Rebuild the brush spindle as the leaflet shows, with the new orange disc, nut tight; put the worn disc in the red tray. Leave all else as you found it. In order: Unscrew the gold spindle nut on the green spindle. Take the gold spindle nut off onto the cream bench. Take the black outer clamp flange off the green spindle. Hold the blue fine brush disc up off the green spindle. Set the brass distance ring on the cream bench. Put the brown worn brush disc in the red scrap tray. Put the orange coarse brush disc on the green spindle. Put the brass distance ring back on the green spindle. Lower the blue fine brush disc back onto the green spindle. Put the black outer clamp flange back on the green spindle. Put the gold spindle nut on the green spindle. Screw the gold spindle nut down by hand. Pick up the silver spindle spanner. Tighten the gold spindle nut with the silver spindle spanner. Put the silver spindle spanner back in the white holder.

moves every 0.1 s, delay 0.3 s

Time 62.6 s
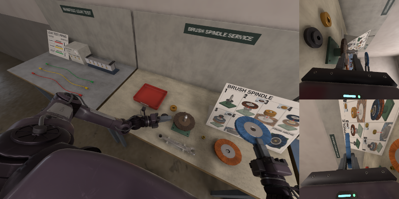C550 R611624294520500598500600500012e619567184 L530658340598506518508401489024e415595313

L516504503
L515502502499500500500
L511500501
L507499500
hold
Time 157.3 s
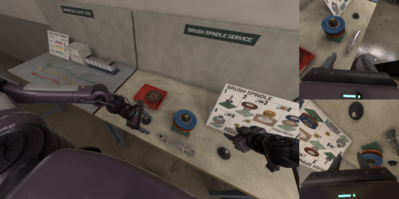C550 R594632306507579561413535465050e624551201 L497639318567574493489500401080e385557299

hold
hold
hold
hold
hold
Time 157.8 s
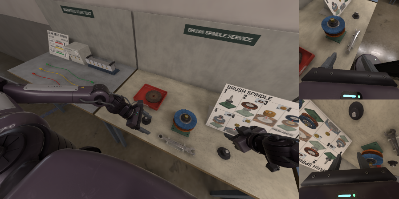C550 R594632306507579561413535465050e624551201 L497639318567574493489500401080e385557299

done
